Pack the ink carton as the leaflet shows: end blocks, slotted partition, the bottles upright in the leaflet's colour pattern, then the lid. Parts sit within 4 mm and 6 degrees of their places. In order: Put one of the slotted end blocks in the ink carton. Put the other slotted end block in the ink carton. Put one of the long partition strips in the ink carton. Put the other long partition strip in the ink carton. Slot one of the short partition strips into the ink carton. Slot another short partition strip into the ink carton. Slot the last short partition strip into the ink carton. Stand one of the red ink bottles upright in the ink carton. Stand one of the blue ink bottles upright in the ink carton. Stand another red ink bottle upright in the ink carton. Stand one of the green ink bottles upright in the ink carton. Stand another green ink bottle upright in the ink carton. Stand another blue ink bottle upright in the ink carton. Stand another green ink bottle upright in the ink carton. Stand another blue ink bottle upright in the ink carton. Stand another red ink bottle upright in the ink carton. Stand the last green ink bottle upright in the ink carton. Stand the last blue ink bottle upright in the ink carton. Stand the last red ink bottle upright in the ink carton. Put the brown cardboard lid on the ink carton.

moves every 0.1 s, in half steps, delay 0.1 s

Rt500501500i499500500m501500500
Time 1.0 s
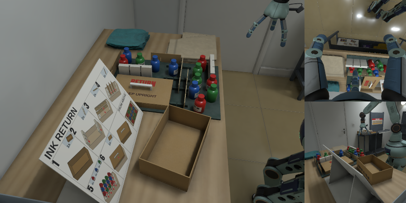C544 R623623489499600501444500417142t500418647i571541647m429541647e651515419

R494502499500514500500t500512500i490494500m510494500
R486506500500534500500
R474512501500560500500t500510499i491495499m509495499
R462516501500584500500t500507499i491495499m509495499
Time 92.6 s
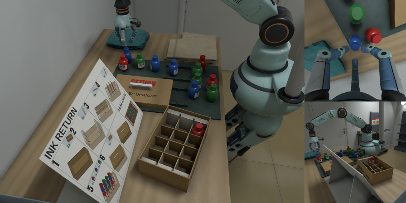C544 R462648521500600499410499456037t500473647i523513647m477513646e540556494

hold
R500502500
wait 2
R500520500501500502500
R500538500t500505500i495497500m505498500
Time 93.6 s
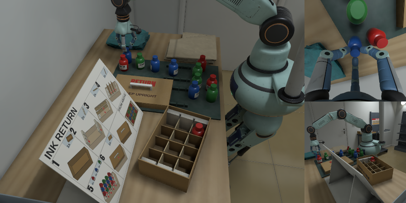C544 R462657521499600499410499456026t500479647i518510647m482510646e538560494

Rt500502499i496498498m504498498
Rt500505497i492495495m508495496
R500496500
R500474500t500506497i492495496
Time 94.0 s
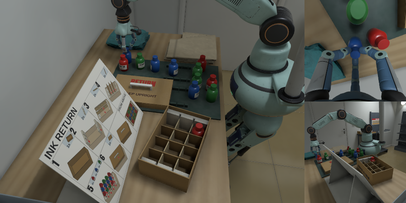C544 R462657521499600499410499456022t500480646i516510646m484509646e538559494

R502446499t500506498i493495497
R506418491
R512400478t500507498i492495497m508496497
R524404450500502500500t500508497i491494496m509496496
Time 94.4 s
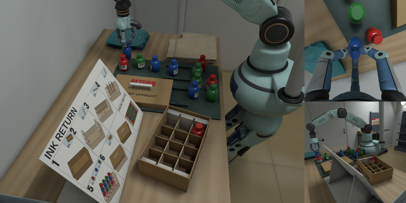C544 R463644519498600500410498456022t500480646i516509646m484509646e543551492

R538426424500504500500i490493495m510495496
R548454406500504500500t500509496i489493494
R553478395500504500500m510494495
R555492391501504497500
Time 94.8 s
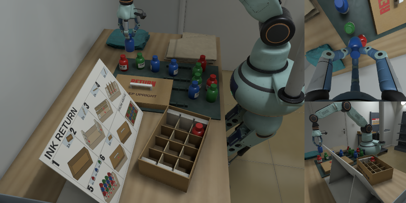C544 R471630502498600500409498459021t500481646i516509646m485509646e553536482

R555498391501504497500
R554500394499504498500
R556498393499504498500
R555498391499504498500
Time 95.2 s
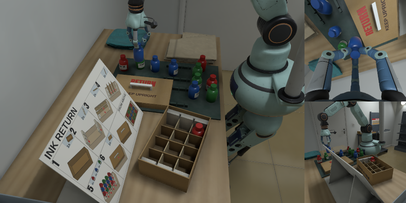C544 R483630479498600500408499462021t500481646i516509646m485509646e563527472

R553500392498504501500
R554500394498504501500
R553498392499504498500i490492494
R553498392499504498500
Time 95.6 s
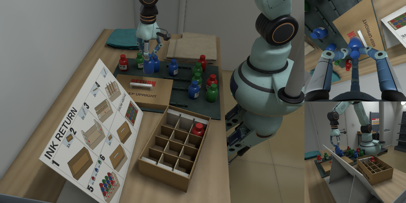C544 R495629455498600501407498465021t500481646i516509646m485509646e571521464

R553500392499504498500
R553498392499504498500
R553498392499504498500
R554500394500504500500
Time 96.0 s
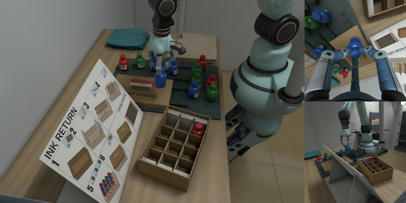C544 R506629431498600501405499467021t500481646i516509646m485509646e576519457

R553500392498504501500
R552498393497504499500
R549500397499504498500
R543504413499504498500
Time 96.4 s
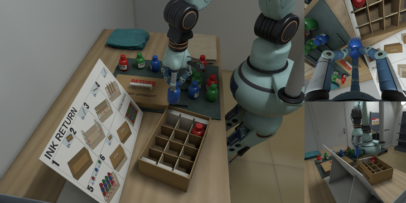C544 R518629408498600501404499471021t500481646i516509646m485509646e579520449

R532508433
R519512461
R509514482
R503512493
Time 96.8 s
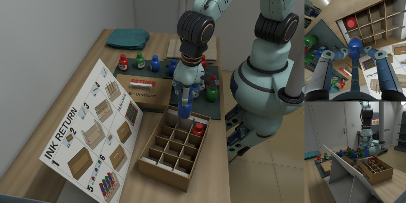C544 R524631395499600501404499472021t500481646i516509646m485509646e578521444

R499508498
hold
hold
hold
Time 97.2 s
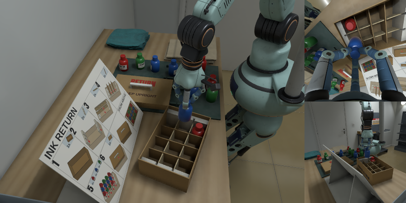C544 R524633395499600500404499472021t500481646i516509646m485509646e578521444

R501516502500502500500i490492495m510495495
R503532501501502497500
R502538499
R500534500
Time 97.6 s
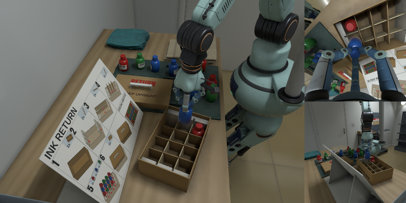C544 R524637395500600501404500473021t500481646i517509646m485509646e576522443

R499522503
R501514502
R500520500
R500530500
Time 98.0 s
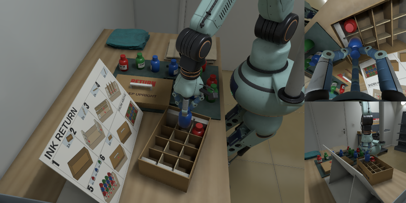C544 R524643395500600500404500473021t500481646i517509646m485509646e573525441

R500544500
R500554500
R499556498
R500548500t500507497i492494496m507496496
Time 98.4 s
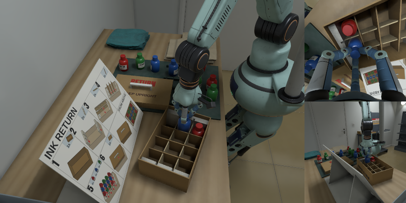C544 R524654395500600501404500473021t500481646i517509646m485509646e569529437

R500530500t500502499i497498499m502499499
R500512500t500499500i501501500m499501500
Rt500497500i503502500m497502500
Rt500497500
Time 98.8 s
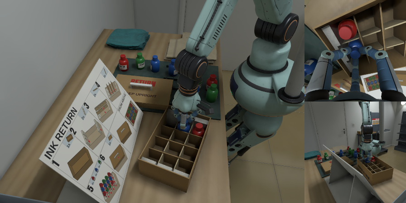C544 R524658395500600500404500473025t500479646i518510647m484510646e567531435

hold
Rm498501500
R500496500
R500474500m498501500
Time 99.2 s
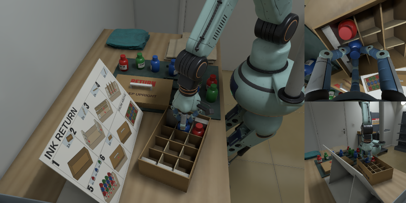C544 R524658395500600501404500473029t500477646i520511647m482511646e567531435

R497448507t500497500i503502500m496502500
R484436527500504500500
R470442552500508500500t500497500
R455464576500510500500
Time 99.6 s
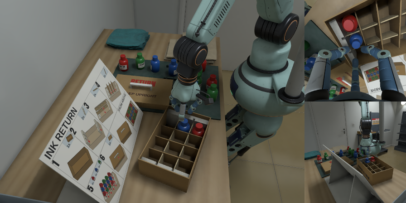C544 R521646401500600500403500476036t500474646i522513647m478513646e571525442

R444488593500512500500
R436498603500514500500
R434500607500516500500
R434500607500516500500
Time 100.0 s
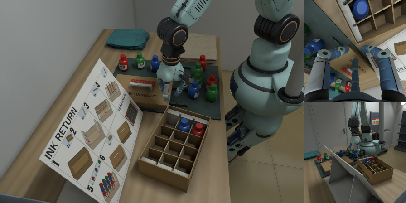C544 R508644422500600499401500486037t500473646i523513647m478513646e568525452

R432502608501514502500
R434502607501514502500
R435500608501516502500
R435500608501516502500
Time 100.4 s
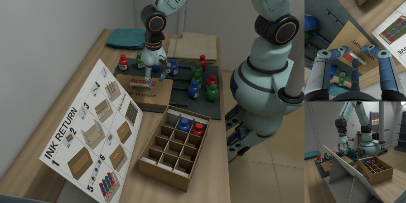C544 R495644443500600499400500495037t500473646i523513647m477513646e563527459

R432500608501514502500
R434502607500514500500
R434500607500516500500
R434500609501516502500
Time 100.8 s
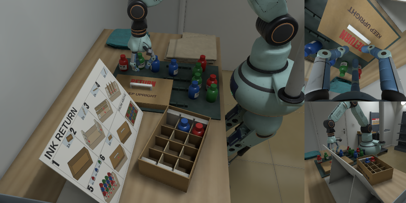C544 R479644470500600498400500508037t500473646i523513647m477513646e553535470

R434500607501514502500
R432502608501514502500
R435502604501516502500
R446506589501514502500
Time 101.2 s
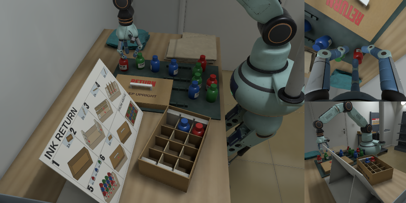C544 R465645493499600498402500520037t500473646i523513647m477513646e544546481

R459510568501510502500
R475514541
R487516521
R494512506
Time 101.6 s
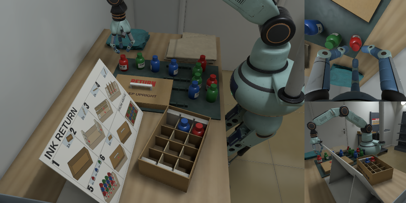C544 R459647504499600498403499524037t500473646i523513647m477513646e539554486

R498508501
R500502500500502500500
hold
R500500500
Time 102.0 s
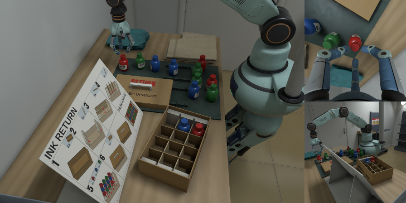C544 R459648504499600499403499525037t500473646i523513647m477513646e539555486

hold
R500504500
R500520500503500501500
R499536498t500505500i495498500m504497501
R499538498m508495501
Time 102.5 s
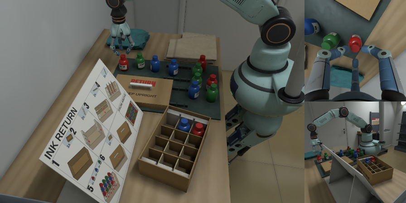C544 R459652504499600500403499525035t500474646i522513647m478513646e538556486

R500532500t500505500i495497500m504498500
R500518500t500505500i495497500m505497500
Rt500505500
Rt500502499i497498498m504497498
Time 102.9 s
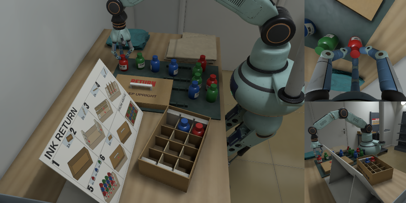C544 R459657504499600500403499525024t500480647i517510647m484510647e537558486

Rt500504497i493495495m508495495
R500496500t500505497
R500474500i493496497m507497497
R502444499i494497498m506497498
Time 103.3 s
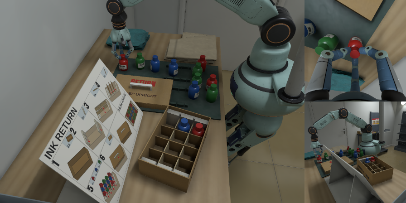C544 R459656504499600500403499525022t500480646i517509646m485508646e537558486

R504412495
R508394487i493496497m507496497
R523402458502502499500t500506497i492495496m508496496
R538426427502504499500t500507497i491494495m509495495
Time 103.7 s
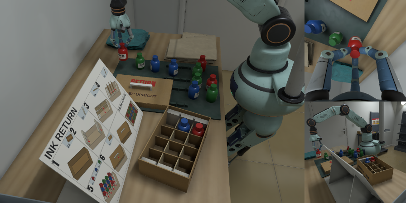C544 R460637502498600500403498525022t500480646i517510646m485509646e542550485

R549460405499506498500
R556484393499506498500t500507497
R559496391499506498500
R559500391500504500500
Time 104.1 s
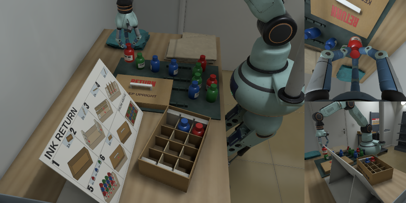C544 R472629478499600500404499530021t500480646i516509646m485508646e554534473

R558500389500504500500
R557500390499506498500
R557500390499506498500
R558500392499506498500
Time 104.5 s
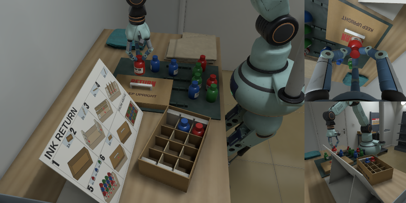C544 R485630453499600501406499533021t500480646i516509646m485509646e563527464

R558498389
R557498390499504498500
R557500390499506498500
R557500390498506501500
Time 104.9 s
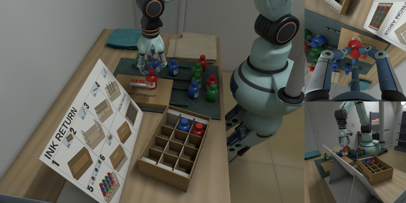C544 R497629429499600501407499537021t500480646i516509646m485509646e569524456

R558500389498506501500
R556500393499506498500
R548504410499504498500
R535508431
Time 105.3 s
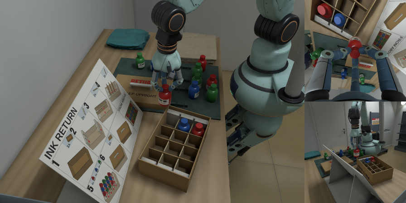C544 R509630406499600501409499540021t500480646i516509646m485509646e572523448

R523512458499502498500
R511516481
R503512493
R499508498
